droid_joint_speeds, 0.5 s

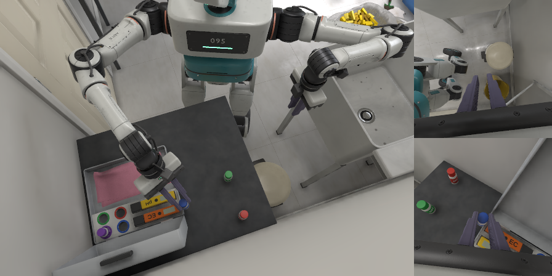R joints 107 26 -101 70 -72 60 -5, 654 -70 111, 37 39 -84, 73 -68 0, 23. L joints 118 73 -91 133 -66 103 -5, 298 284 94, 0 0 -100, 92 39 0, 20. Torso joints 264. Base. Camera 751 29 921, -36 -5 -93, -8 100 -2

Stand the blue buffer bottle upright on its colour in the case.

[0.23, 0.34, -0.24, 0.23, -0.23, 0.01, 0.67, 0.86, 0.00, 0.01, 0.00, 0.00, -0.01, 0.00, 0.00, 0.84, 0.002, 0.000, 0.000, 0.000]
